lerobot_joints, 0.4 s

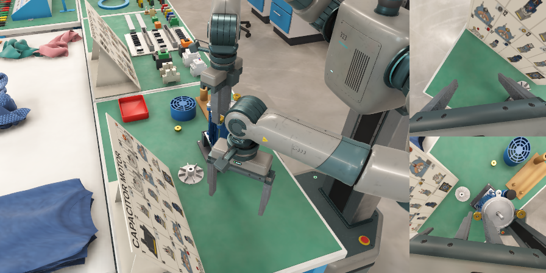R joints 126 3 -122 88 130 -68 122, 585 47 1023, 0 0 -100, -83 -56 0, 32. L joints 97 47 -91 97 95 -93 -85, 631 292 950, 1 0 -100, 71 -71 1, 122. Torso joints 636. Base. Camera 878 769 1621, -24 -71 -66, -95 32 0
{"right_j1.pos": 126.0, "right_j2.pos": 3.3, "right_j3.pos": -121.5, "right_j4.pos": 87.8, "right_j5.pos": 130.2, "right_j6.pos": -68.2, "right_j7.pos": 122.2, "right_grip.pos": 25, "left_j1.pos": 96.6, "left_j2.pos": 46.7, "left_j3.pos": -90.6, "left_j4.pos": 97.0, "left_j5.pos": 94.7, "left_j6.pos": -93.1, "left_j7.pos": -84.7, "left_grip.pos": 95, "t1.pos": 635.9, "forward.pos": 0.0, "left.pos": 0.0, "turn_left.pos": 0.0}

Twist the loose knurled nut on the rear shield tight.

{"right_j1.pos": 118.3, "right_j2.pos": 7.0, "right_j3.pos": -110.1, "right_j4.pos": 87.8, "right_j5.pos": 119.3, "right_j6.pos": -76.7, "right_j7.pos": 61.6, "right_grip.pos": 25, "left_j1.pos": 96.6, "left_j2.pos": 46.8, "left_j3.pos": -90.6, "left_j4.pos": 97.0, "left_j5.pos": 94.6, "left_j6.pos": -93.1, "left_j7.pos": -84.8, "left_grip.pos": 95, "t1.pos": 636.5, "forward.pos": 0.0, "left.pos": 0.2, "turn_left.pos": 0.0}
